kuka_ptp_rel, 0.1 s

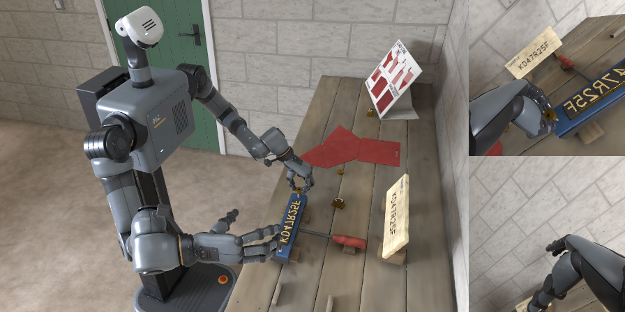R joints 17 17 36 122 75 -77 46, 560 -312 463, 29 94 -16, 95 -27 14, 96, tips 17 -13 122, 29 106 123, 6 107 125, -18 107 121. L joints 1 38 -32 122 5 -75 51, 496 202 110, -2 -1 -100, -99 -11 2, 19, tips 16 -28 123, 25 -64 124, 6 -64 125, -13 -42 57. Torso joints 745. Base. Camera 809 -801 1056, -40 69 -60, 89 45 -8

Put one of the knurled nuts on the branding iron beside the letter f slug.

L: PTP_REL {A1 -0.10, A2 -0.08, A3 -0.14, A4 -0.22, A5 -0.21, A6 0.27, A7 0.07}
L: GRIP(4.2)
